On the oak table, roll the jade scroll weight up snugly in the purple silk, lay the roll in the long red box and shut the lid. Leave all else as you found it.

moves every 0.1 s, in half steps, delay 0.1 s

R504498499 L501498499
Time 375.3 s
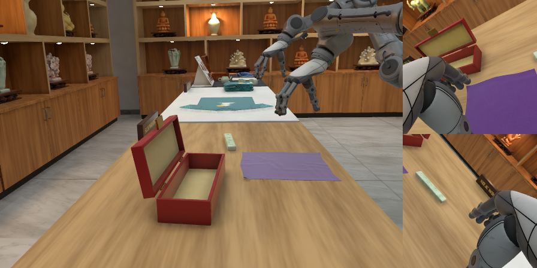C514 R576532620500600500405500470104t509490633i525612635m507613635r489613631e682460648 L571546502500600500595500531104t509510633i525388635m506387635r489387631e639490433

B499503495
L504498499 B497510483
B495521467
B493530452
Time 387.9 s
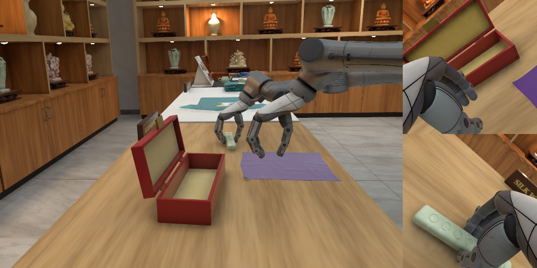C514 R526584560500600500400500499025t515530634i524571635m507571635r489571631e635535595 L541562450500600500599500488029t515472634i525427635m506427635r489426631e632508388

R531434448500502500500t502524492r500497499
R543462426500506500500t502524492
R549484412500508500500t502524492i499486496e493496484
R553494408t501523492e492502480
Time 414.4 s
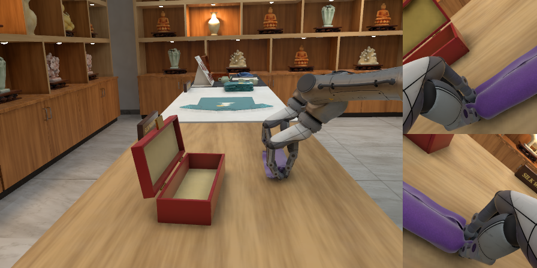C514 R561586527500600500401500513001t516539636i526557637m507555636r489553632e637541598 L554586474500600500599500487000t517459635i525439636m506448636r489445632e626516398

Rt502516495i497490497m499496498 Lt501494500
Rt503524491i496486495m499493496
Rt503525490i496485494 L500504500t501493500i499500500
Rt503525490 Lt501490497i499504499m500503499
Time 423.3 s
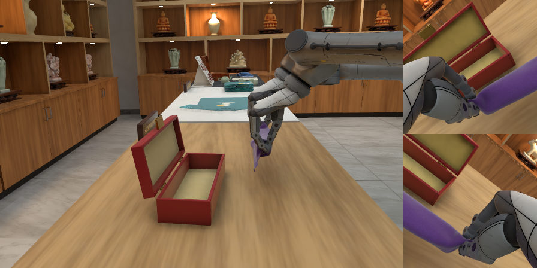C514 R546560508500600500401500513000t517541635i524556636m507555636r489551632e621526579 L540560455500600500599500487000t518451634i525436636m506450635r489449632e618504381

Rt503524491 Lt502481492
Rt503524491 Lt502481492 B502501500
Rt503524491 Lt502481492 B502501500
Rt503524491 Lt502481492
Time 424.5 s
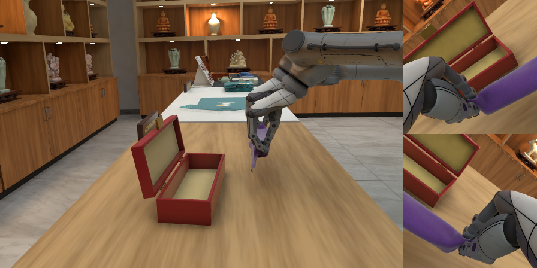C514 R545560508500600500401500513000t517541635i524556636m507555636r489551632e619526579 L538560454500600500599500487000t518451634i525436636m506450635r489449632e616504380

Rt503524491 Lt502481492 B501501500
Rt503524491 Lt502481492
Rt503524491 Lt502481492 B502502500
Rt503524491 Lt502481492
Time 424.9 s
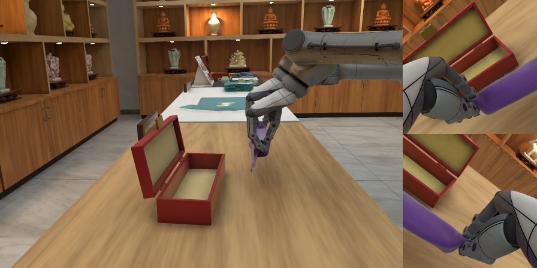C514 R544560507500600500401500513000t517541635i524556636m507555636r489551632e619525578 L538560454500600500599500487000t518451634i525436636m506450635r489449632e616504380

Rt503524491 Lt502481492 B502502499
Rt503524491 Lt502481492 B502502499
Rt503524491 Lt502481492 B502503500
Rt503524491 Lt502481492 B502503500
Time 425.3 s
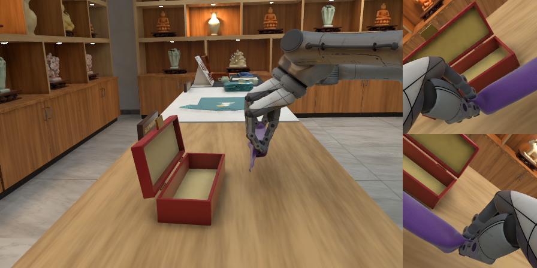C514 R544560507500600500401500513000t517541635i524556636m507555636r489551632e618525578 L537560453500600500599500487000t518451634i525436636m506450635r489449632e615504380

Rt503524491 Lt502481492 B503503499
Rt503524491 Lt502481492 B503503499
Rt503524491 Lt502481492 B503503500
Rt503524491 Lt502481492 B503503500
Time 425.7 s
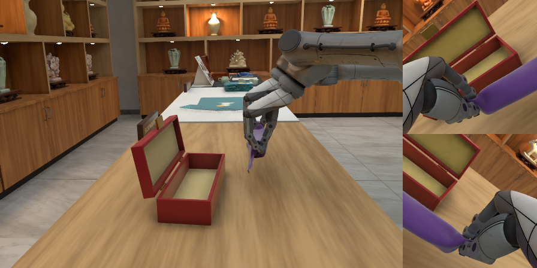C514 R542560506500600500401500513000t517541635i524556636m507555636r489551632e617526576 L535560452500600500599500486000t518451634i525436636m506450635r489449632e613504378

Rt503524491 Lt502481492 B504503500
Rt503524491 Lt502481492 B504504500
Rt503524491 Lt502481492 B503504499
Rt503524491 Lt502481492 B503504499
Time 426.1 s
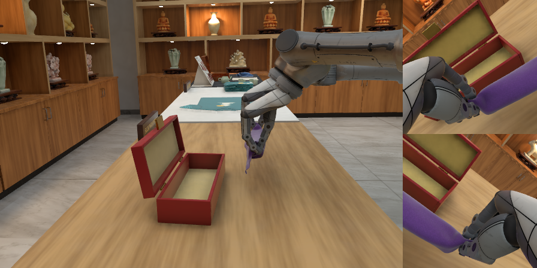C514 R541560505500600500401500513000t517541635i524556636m507555636r489551632e616525575 L534560451500600500599500486000t518451634i525436636m506450635r489449632e612504377

Rt503524491 Lt502481492 B504504500
Rt503524491 Lt502481492 B504504500
Rt503524491 Lt502481492 B504504499
Rt503524491 Lt502481492 B504504499
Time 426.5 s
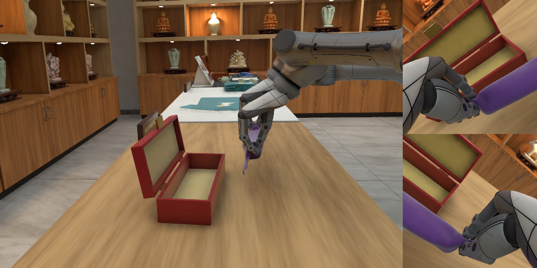C514 R539560503500600500401500514000t517541635i524556636m507555636r489551632e614525574 L532560450500600500599500486000t518451634i525436636m506450635r489449632e610504376

Rt503524491 Lt502481492 B504504500
Rt503524491 Lt502481492 B503504500
Rt503524491 Lt502481492 B504504499
Rt503524491 Lt502481492 B504504499
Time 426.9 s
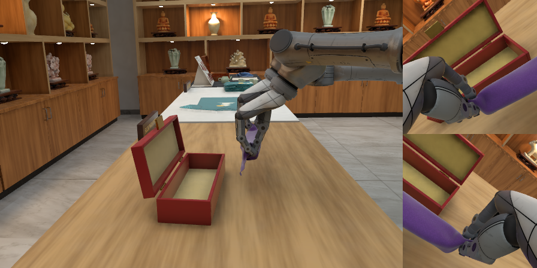C514 R537560502500600500401500514000t517541635i524556636m507555636r489551632e612525573 L530560448500600500599500486000t518451634i525436636m506450635r489449632e608504375

Rt503524491 Lt502481492 B504504500
Rt503524491 Lt502481492 B503504500
Rt503524491 Lt502481492 B503504499
Rt503524491 Lt502481492 B503504499
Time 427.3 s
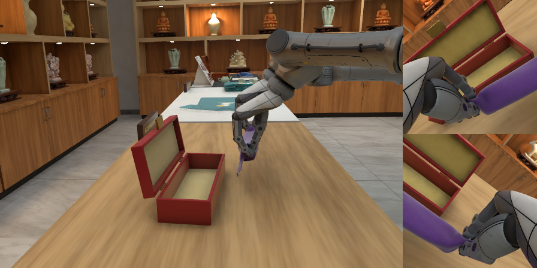C514 R536560501500600500401500514000t517541635i524556636m507555636r489551632e611526571 L529560447500600500599500486000t518451634i525436636m506450635r489449632e606504373

Rt503524491 Lt502481492 B503503500
Rt503524491 Lt502481492 B503503500
Rt503524491 Lt502481492 B503503500
Rt503524491 Lt502481492 B503503499
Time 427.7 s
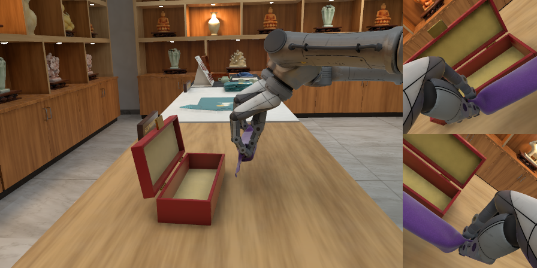C514 R534560500500600500401500514000t517541635i524556636m507555636r489551632e610526570 L527560446500600500599500486000t518451634i525436636m506450635r489449632e605504372

Rt503524491 Lt502481492 B503503499
Rt503524491 Lt502481492 B503503500
Rt503524491 Lt502481492
Rt503524491 Lt502481492 B502502500
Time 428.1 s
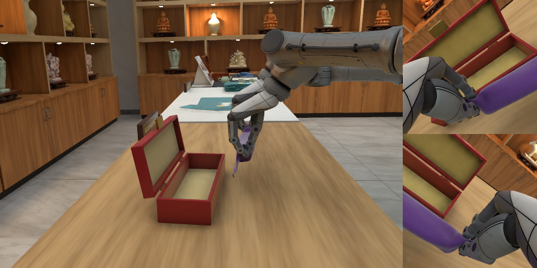C514 R533560499500600500401500514000t517541635i524556636m507555636r489551632e608525569 L526560445500600500599500486000t518451634i525436636m506450635r489449632e603504371

Rt503524491 Lt502481492
Rt503524491 Lt502481492 B501502499
Rt503524491 Lt502481492 B501501500
Rt503524491 Lt502481492
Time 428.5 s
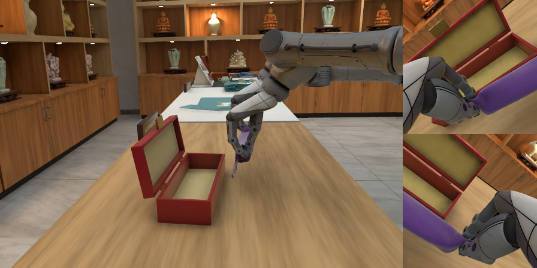C514 R532560499500600500401500514000t517541635i524556636m507555636r489551632e608525569 L525560445500600500599500486000t518451634i525436636m506450635r489449632e602504371

Rt503524491 Lt502481492 B501501500
Rt503524491 Lt502481492
Rt503524491 Lt502481492
Rt503524491 Lt502481492 B501501500
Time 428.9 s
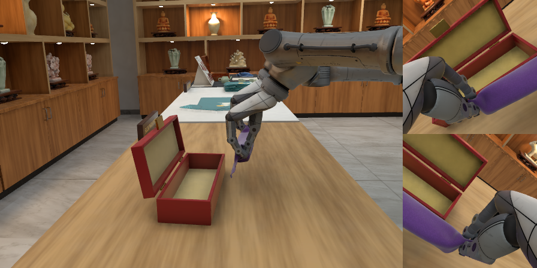C514 R532560498500600500401500514000t517541635i524556636m507555636r489551632e607525568 L525560445500600500599500486000t518451634i525436636m506450635r489449632e602504370

Rt503524491 Lt502481492
Rt503524491 Lt502481492
Rt503524491 Lt502481492
Rt503524491 Lt502481492
Rt503524491 Lt502481492 B501501500
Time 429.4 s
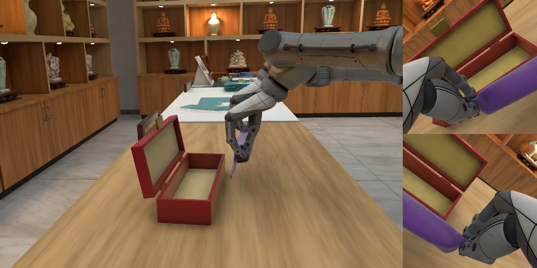C514 R532560498500600500401500514000t517541635i524556636m507555636r489551632e607526568 L524560444500600500599500486000t518451634i525436636m506450635r489449632e602504370

Rt503524491 Lt502481492
Rt503524491 Lt502481492 B502501500
Rt503524491 Lt502481492 B502502500
Rt503524491 Lt502481492
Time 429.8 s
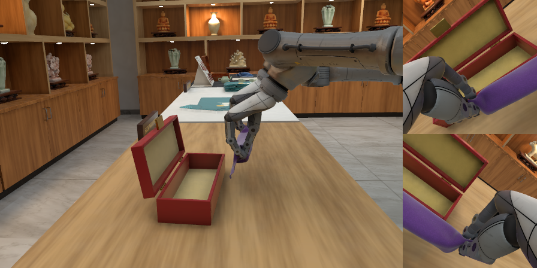C514 R531560498500600500401500514000t517541635i524556636m507555636r489551632e606526568 L524560444500600500599500486000t518451634i525436636m506450635r489449632e601504370

Rt503524491 Lt502481492 B501502499
Rt503524491 Lt502481492 B502502499
Rt503524491 Lt502481492 B503503499
Rt503524491 Lt502481492 B503503500
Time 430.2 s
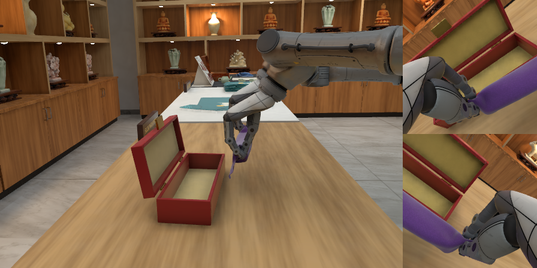C514 R531560497500600500401500514000t517541635i524556636m507555636r489551632e606525567 L523560444500600500599500485000t518451634i525436636m506450635r489449632e600504369

Rt503524491 Lt502481492 B503503500
Rt503524491 Lt502481492 B503503500
R504496502t503524491 Lt502481492 B503503500
Rt503524491 Lt502481492 B503504499
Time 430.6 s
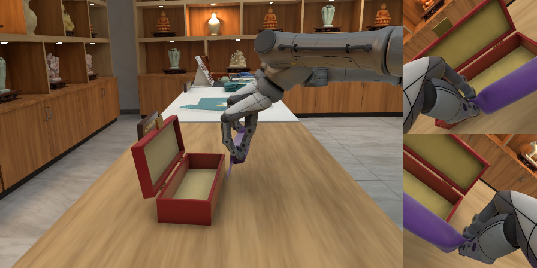C514 R529560496500600500401500514000t517541635i524556636m507555636r489551632e604526566 L522560443500600500599500485000t518451634i525436636m506450635r489449632e599504368

Rt503524491 Lt502481492 B503504499
Rt503524491 Lt502481492 B504504500
Rt503524491 Lt502481492 B504504500
Rt503524491 Lt502481492 B504504499
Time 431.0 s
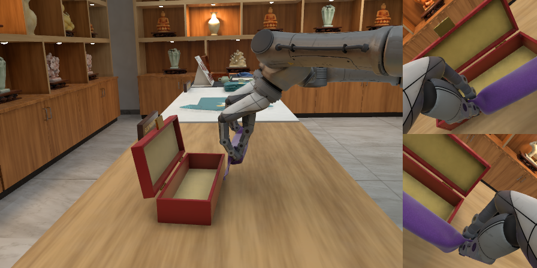C514 R528560495500600500401500515000t517541635i524556636m507555636r489551632e603526565 L520560441500600500599500485000t518451634i525436636m506450635r489449632e597504367

Rt503524491 Lt502481492 B503504499
Rt503524491 Lt502481492 B503504500
Rt503524491 Lt502481492 B504504500
Rt503524491 Lt502481492 B504504499
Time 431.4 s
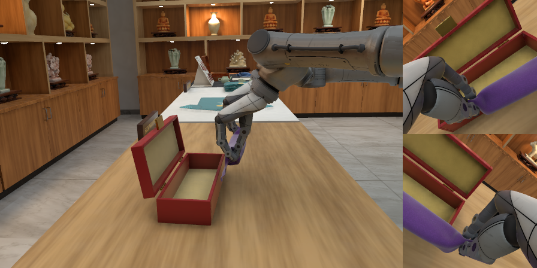C514 R526560494500600500401500515000t517541635i524556636m507555636r489551632e602526563 L518560440500600500599500485000t518451634i525436636m506450635r489449632e595504365

Rt503524491 Lt502481492 B504504499
Rt503524491 Lt502481492 B504504500
Rt503524491 Lt502481492 B504504500
Rt503524491 Lt502481492 B504504499
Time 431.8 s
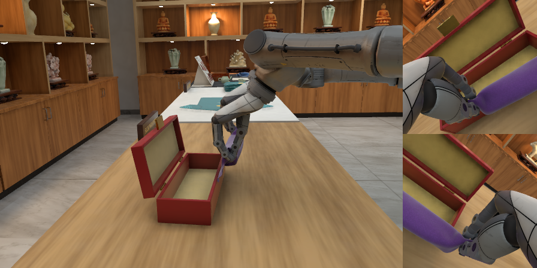C514 R524560493500600500401500515000t517541635i524556636m507555636r489551632e600526562 L516560439500600500599500485000t518451634i525436636m506450635r489449632e593504364

Rt503524491 Lt502481492 B503504499
Rt503524491 Lt502481492 B503504500
Rt503524491 Lt502481492 B503503500
Rt503524491 Lt502481492 B504503499
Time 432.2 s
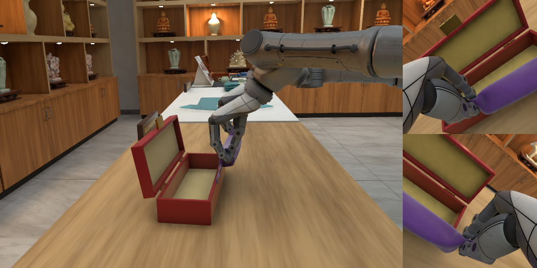C514 R522560491500600500401500515000t517541635i524556636m507555636r489551632e598526561 L515560438500600500599500485000t518451634i525436636m506450635r489449632e591504363

Rt503524491 Lt502481492 B503503499
Rt503524491 Lt502481492 B503503500
Rt503524491 Lt502481492 B503503500
Rt503524491 Lt502481492 B503503500
